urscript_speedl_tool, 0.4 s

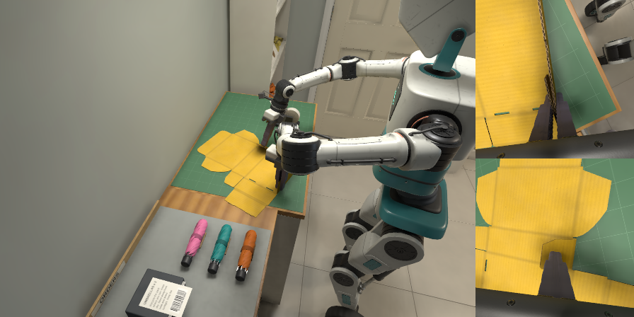R 127 803 1026, -26 96 -13, 57 26 78, 0. L 172 824 784, 0 100 0, 82 0 -58, 7. Base. Camera 851, 1 66 75, 100 -1 0

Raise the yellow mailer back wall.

speedl(in_tool([-0.009, -0.013, 0.053, -0.01, -0.02, 0.00]), a=5) # right
rq_move(255) # right
speedl(in_tool([0.000, 0.000, 0.000, 0.00, 0.00, 0.00]), a=5) # left
rq_move(255) # left
set_base([0.000, 0.000, 0.000])
